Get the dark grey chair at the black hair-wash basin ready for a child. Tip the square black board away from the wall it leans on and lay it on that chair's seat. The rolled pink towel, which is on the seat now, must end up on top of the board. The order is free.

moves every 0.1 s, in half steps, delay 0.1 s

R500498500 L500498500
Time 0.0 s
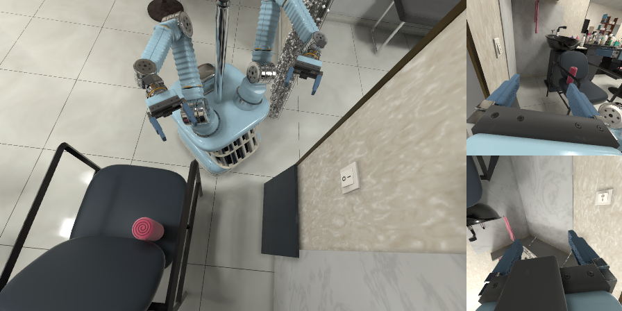C567 R473652331555507416584503555094e457662456 L576660386464507407407509537094e558648510

R489512489502502501500
R473536472504504502500
R459558453506508502500
R449572445507510505500 L499498497
R444580441510512506500
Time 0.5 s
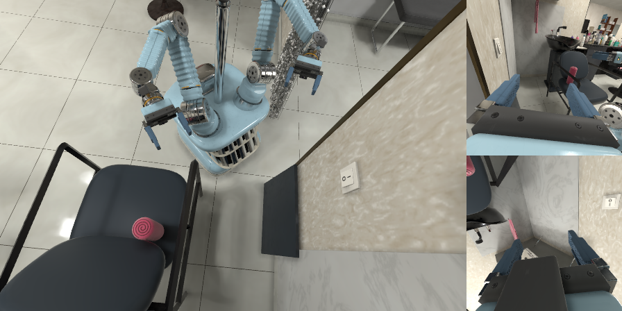C567 R466662323551510414586502551094e451660452 L576660387464507407407509537094e558648510

R444584441510512506500
R447586440511514505500
R448588442511514505500
R450590443513514505500
R452592444515514506500
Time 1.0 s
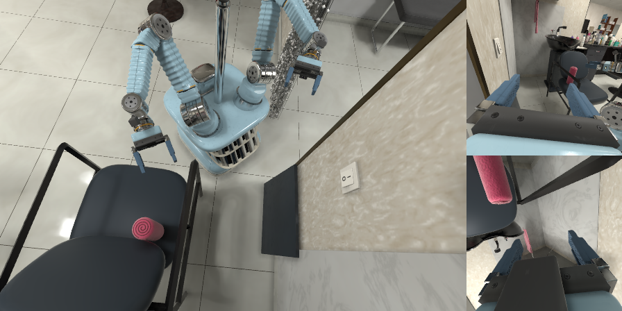C567 R453684309541520411591502542094e435657439 L576660386464507407407509537094e558648510

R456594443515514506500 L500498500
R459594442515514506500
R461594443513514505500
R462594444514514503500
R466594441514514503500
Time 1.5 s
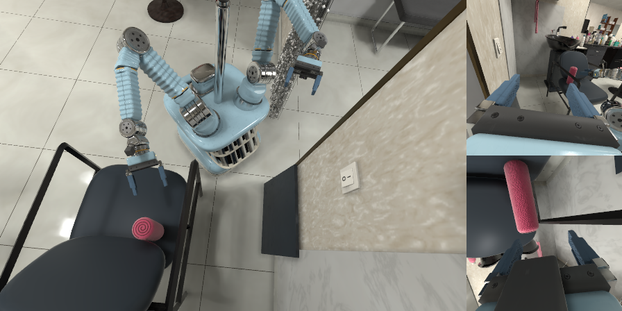C567 R442709294531532410595501533094e415665422 L576660386464507407407509537094e558648510

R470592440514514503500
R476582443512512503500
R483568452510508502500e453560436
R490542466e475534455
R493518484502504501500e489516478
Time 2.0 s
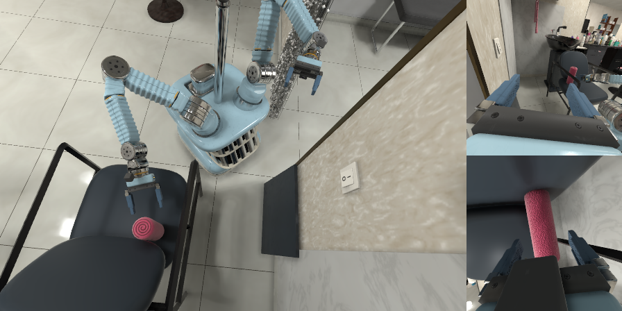C567 R437728282524541412597500526094e399681406 L576660386464507407407509537094e558648510

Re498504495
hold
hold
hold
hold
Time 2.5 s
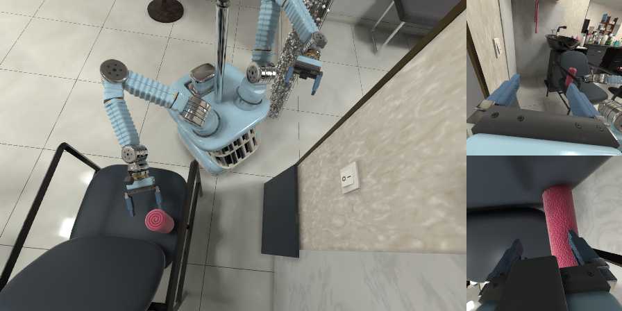C567 R437728281522541411597500524094e399682406 L576660386464507407407509537094e558648510

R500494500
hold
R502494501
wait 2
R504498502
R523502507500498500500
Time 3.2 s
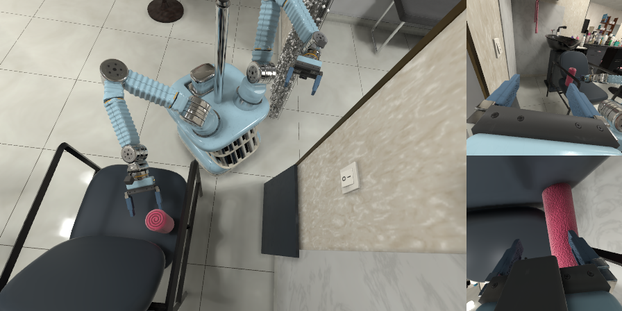C567 R437728281522541411597500524094e399682406 L576660386464507407407509537094e558648510

R546508510500494500500
R558516502500494500500
R555520486500496500500
R541522469500498500500
R527520459500498500500
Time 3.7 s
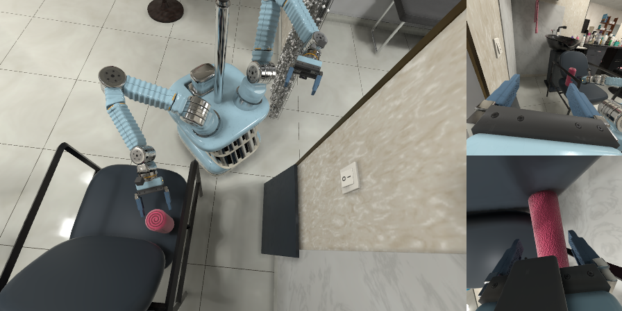C567 R448732280525541412596500528094e394692398 L576660386464507407407509537094e558648510

R518518456
R515518457
R514518456
R513516458500500500460
R509510473500500500460
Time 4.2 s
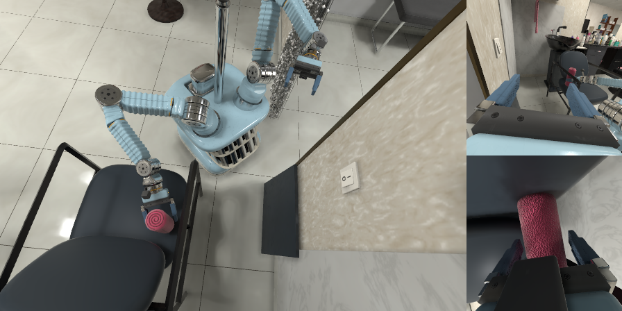C567 R452737269526541412596500528094e393700384 L576660386464507407407509537094e558648510

R504502491500500500460
R500498500500500500490
R499498502500500500490
R499498502500500500490
R499498502500500500490
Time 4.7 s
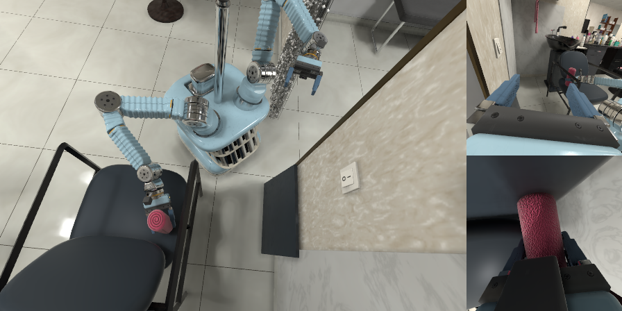C567 R453738267526541412596500529065e393700383 L576660386464507407407509537094e558648510

R499498502500500500490
R500498500500500500490
R500498500500502500490
R500498500500502500490
R500498500500500500490
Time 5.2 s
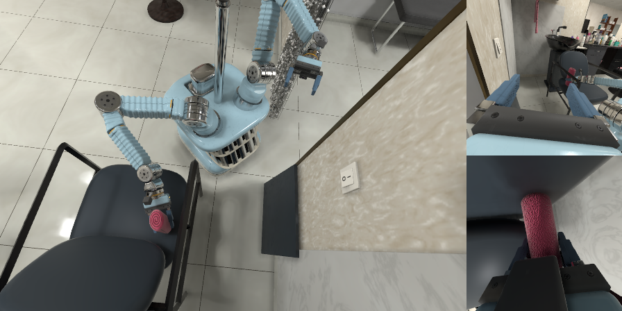C567 R453738267526541412596500528052e393701382 L576660386464507407407509537094e558648510

R499498502499500502490
R499498502499500502490
R500498500500500500490
hold
hold
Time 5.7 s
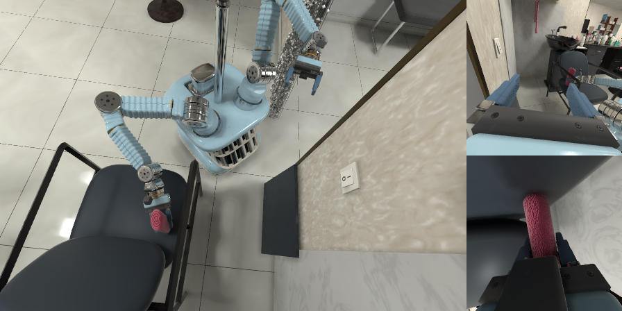C567 R453738267526541412596499528046e393700383 L576660386464507407407509537094e558648510

R496466505499496502500
R494432510499490502500
R493398517499484502500
R496386520500480500500
R499378523498480499500
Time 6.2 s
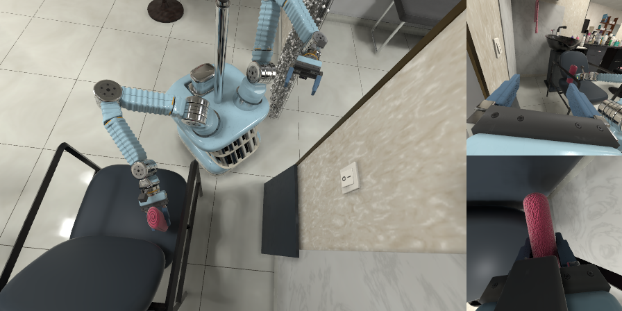C567 R451725269532541415593500536045e402673389 L576660386464507407407509537094e558648510

R507378526498478499500
R516386530498478499500
R526390537500476500500
R533392546500474500500
R541396553500472500490 L496496498500502500500
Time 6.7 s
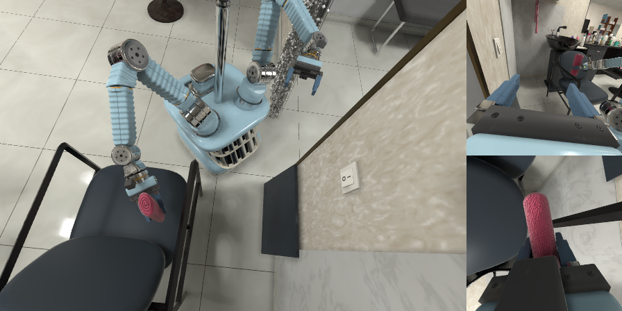C567 R455697276548541422585500552045e432642397 L576660386464507407407509536094e558648510

R551402560498470499500 L481486484506510496500
R562412564499470497500 L463474463512518492500
R574426569501468498500 L447464449517524490500
R580440574500468500500e499510540 L440460441518528488500
R587454578498466499500 L435458437520532487500
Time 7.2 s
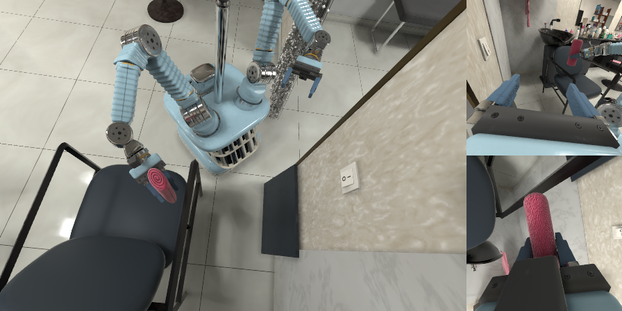C567 R470676291566541437569499572044e437641408 L568655378453518413413510549094e564642500

R591466580498466499500 L434458439520532487500
R597478580498466499500 L436456440520532487500
R597486580498466499500 L436456440519530486500
R596494582500466500500 L437456438519530486500
R594498581500466500500 L436456440518530488500
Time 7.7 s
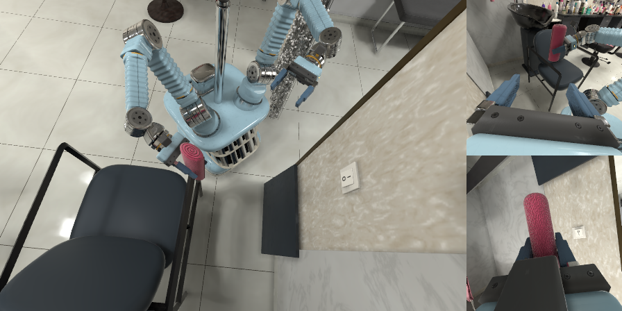C567 R494670310581540458546500589044e435644414 L552645363435539434432509572094e575634475

R594498581500466500500 L440456441520530489500
R594496581498466499500 L441456444520530489500
R592492582498468499500e481508488 L447460449517528490500
R590488582498470499500 L455466458513522490500
R577482572498474499500 L473478476506512496500
